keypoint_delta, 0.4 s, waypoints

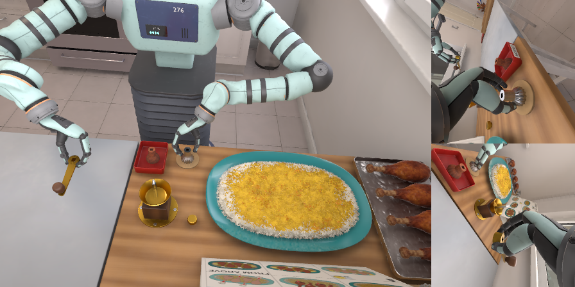R -293 550 413, -1 88 -47, 100 -3 -7, 18, tips 13 22 104, 18 53 105, 3 51 105. L -40 685 574, 5 92 -39, 95 7 30, 35, tips 12 -15 105, 17 -63 105, 3 -63 105. Base. Camera 728, 5 75 66, 100 -7 0

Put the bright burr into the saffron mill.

R499500500516500499486500501t502519494i499486495m500493497 L500500500488498496512501504t500493500i500505500m500505500 B500499500
